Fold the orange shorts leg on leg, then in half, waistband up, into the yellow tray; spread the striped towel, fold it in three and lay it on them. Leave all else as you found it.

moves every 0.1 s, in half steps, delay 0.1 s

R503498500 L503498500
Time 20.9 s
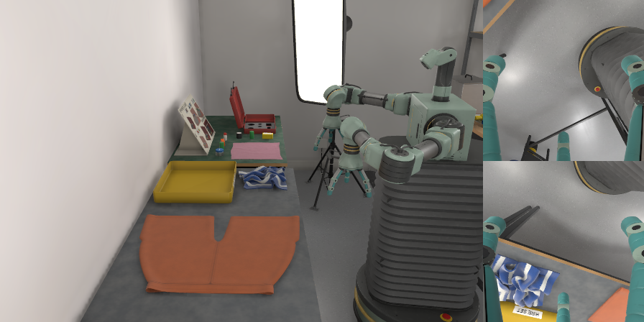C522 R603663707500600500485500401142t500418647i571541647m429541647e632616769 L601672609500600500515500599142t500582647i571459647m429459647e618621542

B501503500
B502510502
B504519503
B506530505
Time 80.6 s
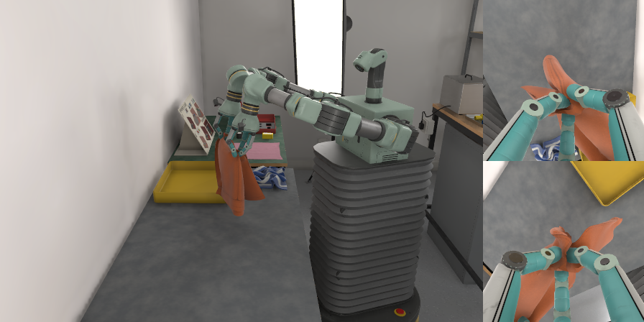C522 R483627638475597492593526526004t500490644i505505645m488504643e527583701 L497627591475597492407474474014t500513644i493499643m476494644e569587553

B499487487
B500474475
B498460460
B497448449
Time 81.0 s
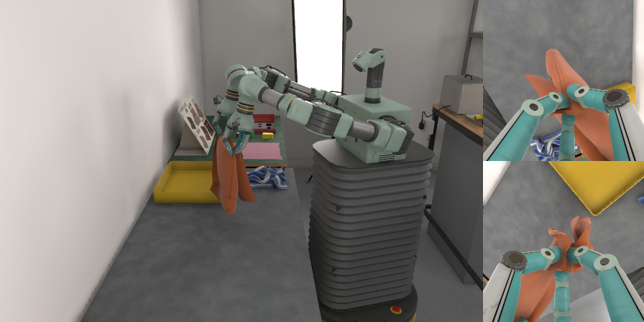C522 R481628650475597496594525522004t500490644i505505645m488504643e529583713 L492629601475597495406475478014t500513644i493499643m476494644e563587564

B496441442
B496439441
B495443444
B496451451
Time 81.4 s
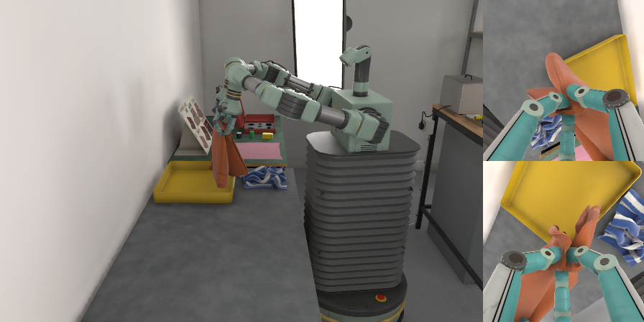C522 R478628705474597498597526505004t500490644i505505645m488504643e535583754 L481628655475597498403474495014t500513644i493499643m476494644e545587600

B497463462
B499477476
hold
hold
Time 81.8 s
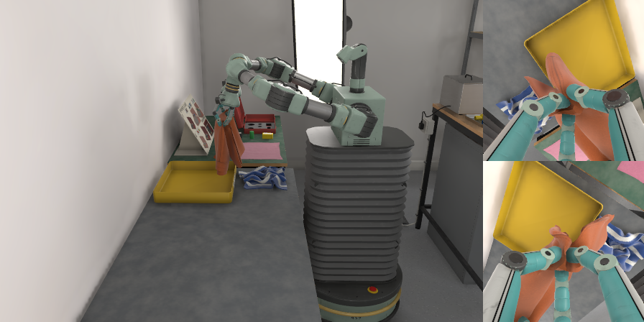C522 R481628733474597501597526496004t500490644i505505645m488504643e544583780 L480628683474597500403474504014t500513644i493499643m476494644e537587626

hold
L502498496500500500500
hold
hold
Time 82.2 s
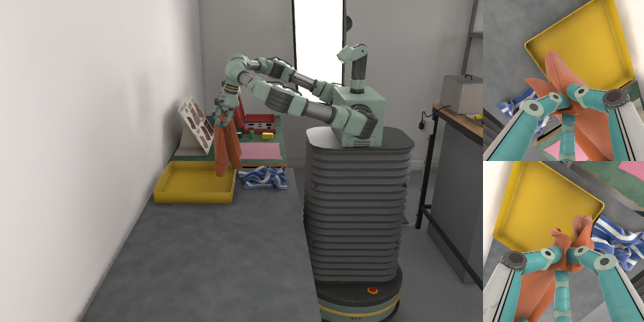C522 R480628730474597502597526497004t500490644i505505645m488504643e544583780 L479628681474597501403474504014t500513644i493499643m476494644e537587626

L503496500
hold
hold
R503498497 L503498497
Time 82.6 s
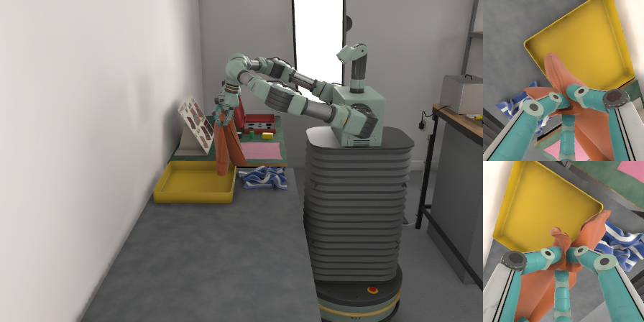C522 R481628731474597501597526496004t500490644i505505645m488504643e544583781 L479628682474597500403474504014t500513644i493499643m476494644e536587627

hold
hold
hold
hold
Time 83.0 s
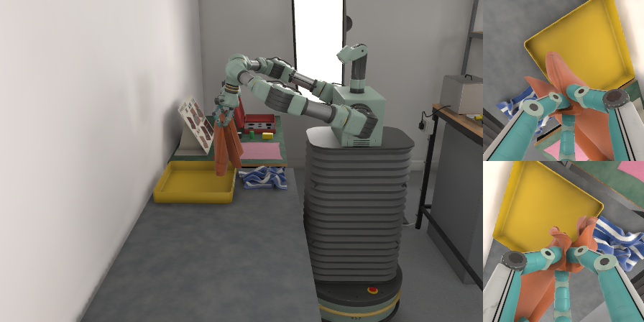C522 R481628731474597501597526496004t500490644i505505645m488504643e544583780 L479628682474597500403474504014t500513644i493499643m476494644e536587627

hold
hold
hold
hold
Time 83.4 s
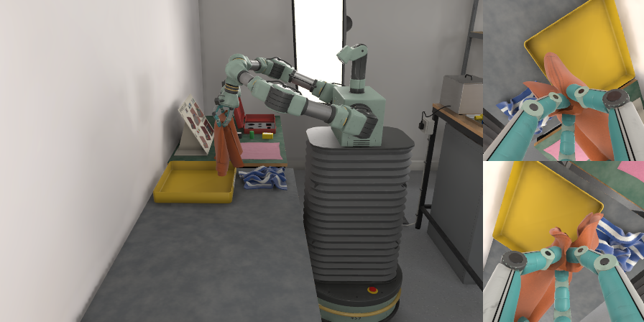C522 R481628731474597501597526496004t500490644i505505645m488504643e544583780 L479628682474597500403474504014t500513644i493499643m476494644e536587627

hold
hold
hold
hold
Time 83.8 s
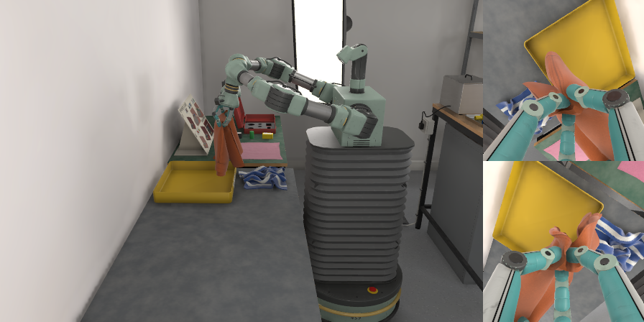C522 R481628731474597501597526496004t500490644i505505645m488504643e544583780 L479628682474597500403474504014t500513644i493499643m476494644e536587627

hold
hold
hold
hold
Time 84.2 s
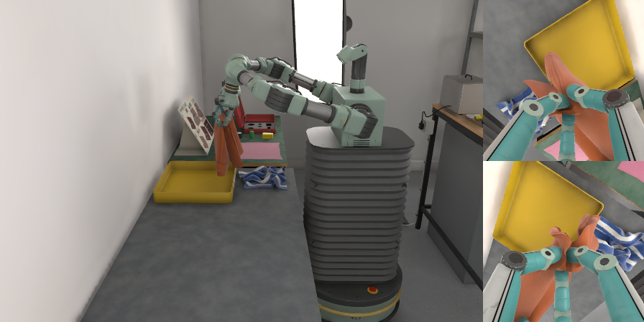C522 R481628731474597501597526496004t500490644i505505645m488504643e544583780 L479628682474597500403474504014t500513644i493499643m476494644e536587627

hold
hold
hold
hold
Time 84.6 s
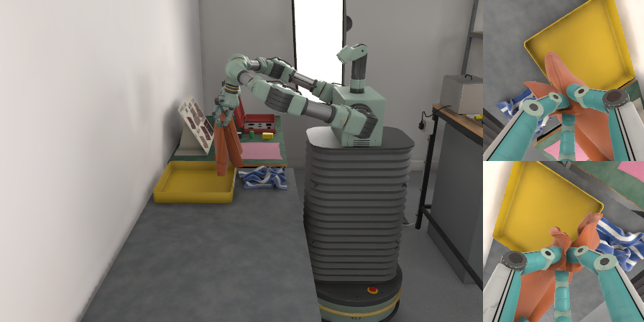C522 R481628731474597501597526496004t500490644i505505645m488504643e544583780 L479628682474597500403474504014t500513644i493499643m476494644e536587627

hold
hold
hold
hold
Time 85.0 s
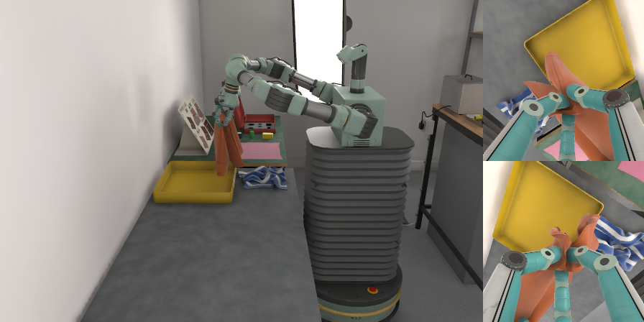C522 R481628731474597501597526496004t500490644i505505645m488504643e544583780 L479628682474597500403474504014t500513644i493499643m476494644e536587627

hold
hold
hold
hold
hold
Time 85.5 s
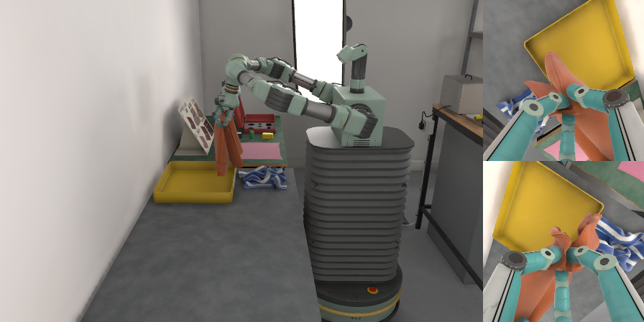C522 R481628731474597501597526496004t500490644i505505645m488504643e544583780 L479628682474597500403474504014t500513644i493499643m476494644e536587627

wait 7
R491496502501500504500 L490496498501500504500
R479496500499500508500 L477498498499500508500
R466498500500500513500 L465500496500500513500
R459500498500500516500 L458500497500502516500
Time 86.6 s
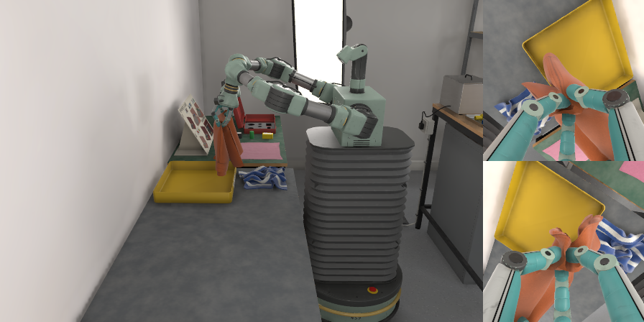C522 R479628731473596501596527497004t500490644i505505645m488504643e544584780 L477628681473596501404473504014t500513644i493499643m476494644e536587627

R453502498502500517500 L451502495502502517500
R448504498501500520500 L446502496501502520500
R442504497500502521500 L441504496500500521500
R439506497501502523500 L438506495501500523500
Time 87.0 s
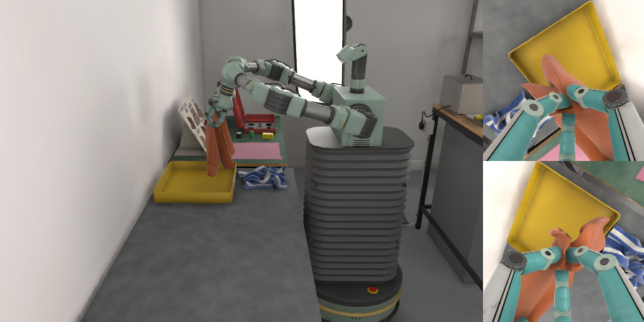C522 R471629731464593502593536497004t500490644i505505645m488504643e542586778 L469629681464593502407464504014t500513644i493499643m476495644e535590628

R435508498501502523500 L432510495501500526500
R435510498501500526500 L431510494501500526500
R432512498501500526500 L429512495502500527500
R431512499502500527500 L429512495502500527500
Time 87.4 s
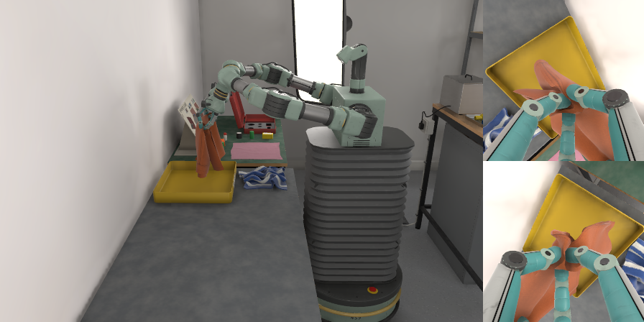C522 R459631730453588502588547496004t500490644i505505645m488504643e540590775 L457631680452588502412452504014t500513644i493499643m476494644e534594630

R429514498502500527500 L429514495502500527500
R429514498501500528500 L429514495501500528500
R431518499501500528500 L429516495501500528500
R433518499501500528500 L431518496501500528500
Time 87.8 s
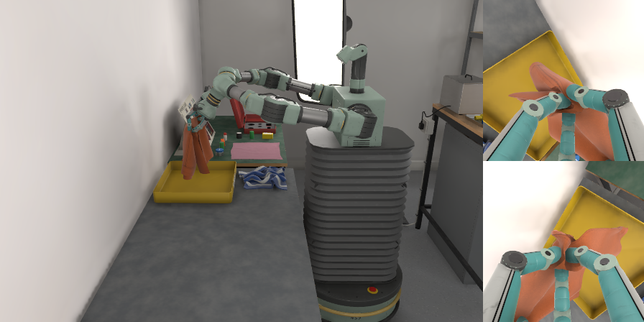C522 R447633729440580503580560497004t500490644i505505645m488504643e537595771 L445633680440580503420440503014t500513644i493499643m476494644e532599632

R436520500502500527500 L435522495501500526500
R439522500501500526500 L438522495501500526500
R443522499501500526500 L444522496500500524500
R448524500501502523500 L448522498501500523500
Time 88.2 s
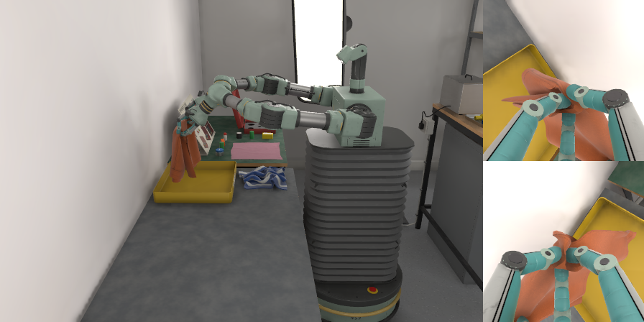C522 R435637729429570503570571497004t500490644i505505645m488504643e535602767 L432637679429571503430429503014t500513644i493499643m476494644e530606635

R452520499500502521500 L452522497500500521500
R457520500501500520500 L456520498501500520500
R463518500502500517500 L463518497500500518500
R470514502502500514500 L469514498500500516500
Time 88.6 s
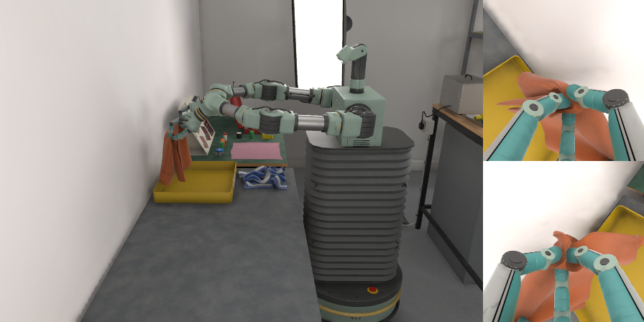C522 R425641728421562504561579497004t500490644i505505645m488504643e534609761 L423641679421562504438421503014t500513644i493499643m476494644e529612639

R481508503501500510500 L483508499
L493502498
hold
hold
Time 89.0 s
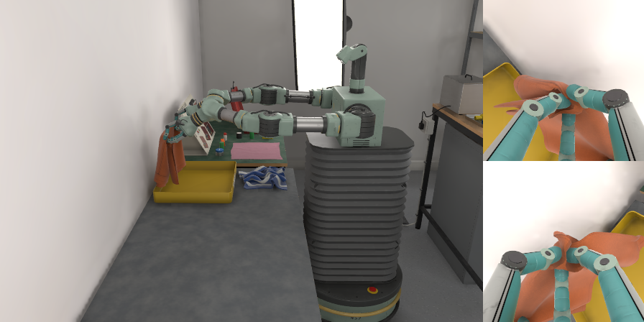C522 R420643728418557504557582498004t500490644i505505645m488504643e533612757 L418644679418557504443418503014t500513644i493499643m476494644e529616642

hold
hold
hold
hold
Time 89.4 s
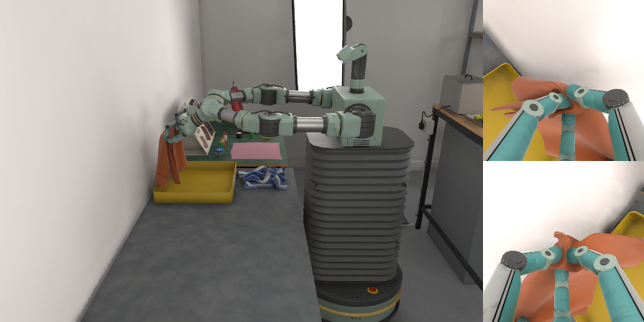C522 R420643728417556503556583498004t500490644i505505645m488504643e533612757 L418643679418557504444418503014t500513644i493499643m476494644e529616642

hold
hold
hold
hold
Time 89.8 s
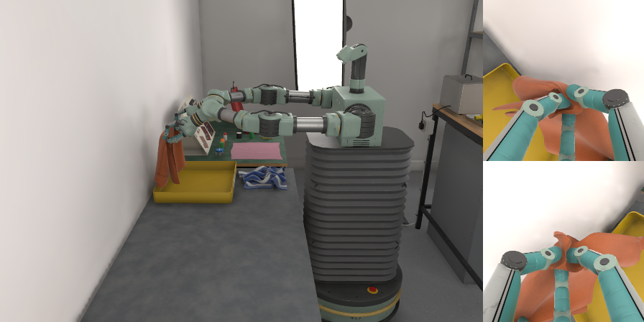C522 R420643728417556503556583498004t500490644i505505645m488504643e533612757 L418644679418557504444418503014t500513644i493499643m476494644e529616642

hold
hold
hold
hold
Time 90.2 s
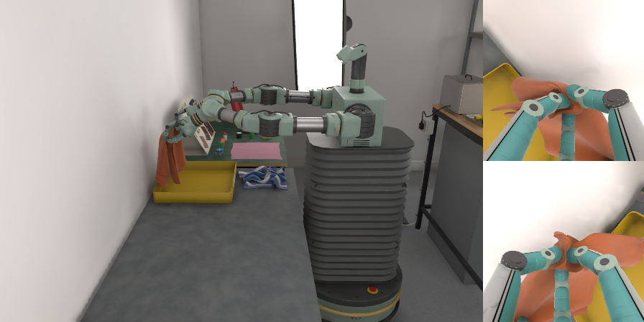C522 R420643728417556503556583498004t500490644i505505645m488504643e533613757 L418644679418557504444418503014t500513644i493499643m476494644e529616642

hold
hold
hold
hold
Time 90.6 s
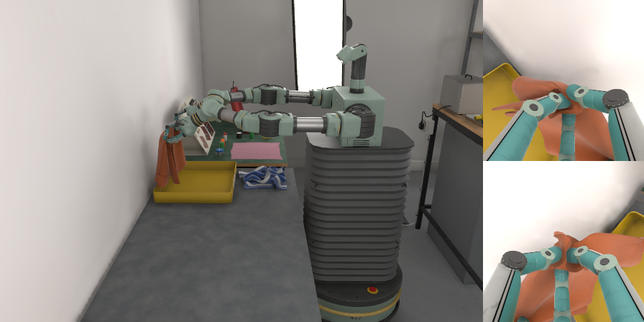C522 R420643728417556503556583498004t500490644i505505645m488504643e533613757 L418644679418557504444418503014t500513644i493499643m476494644e529616642

hold
hold
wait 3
R508504503 L507504499
R510514502 L510512499
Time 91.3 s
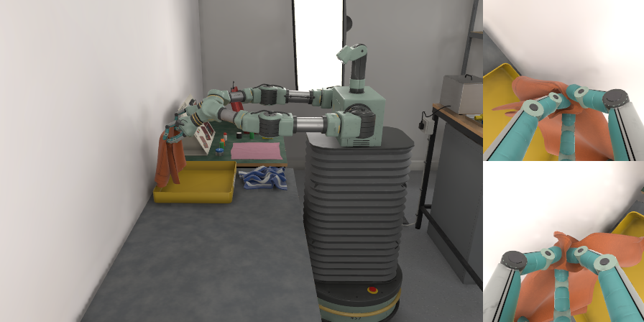C522 R420643728417556503556583498004t500490644i505505645m488504643e533613757 L418644679418557504444418503014t500513644i493499643m476494644e529616642

R514524504500502500500 L511522498
R515528503 L514526498
R517530504499502498500 L517530498502500499500
R521532503 L520532499
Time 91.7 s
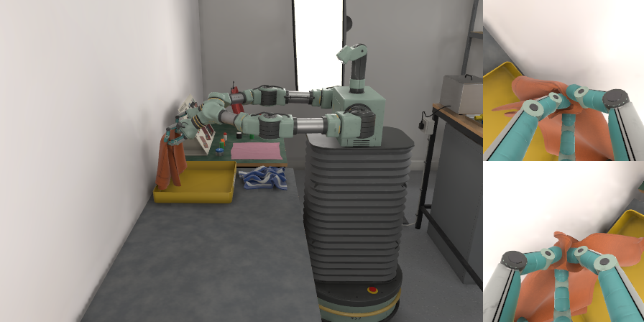C522 R421647729418556504556583498004t500490644i505505645m488504643e533614759 L419647679418556504444417503014t500513644i493499643m476494644e529618640

R524534503500500497500 L523534499500498497500e501506492
R527536503500500497500 L524534498
R530534504500500494500 L529532496499498496500
R534534502 L533532498500500494500
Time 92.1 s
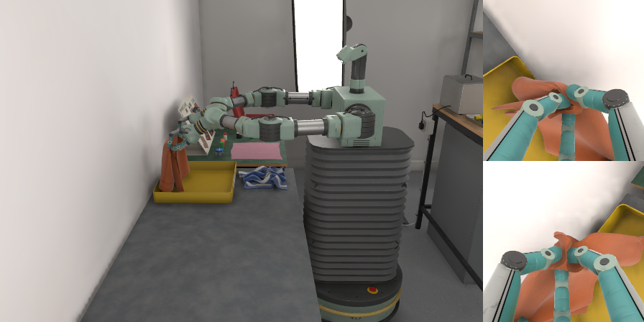C522 R424653728418558504558582497004t500490644i505505645m488504643e533617763 L422653679418557504443418503014t500513644i493499643m476494644e529619637

R538532501499502493500 L539532496499500493500
R543532500499502493500 L541532496499500493500
R544528502501500492500 L544530496501500492500
R545528500501500492500 L546528495501500492500
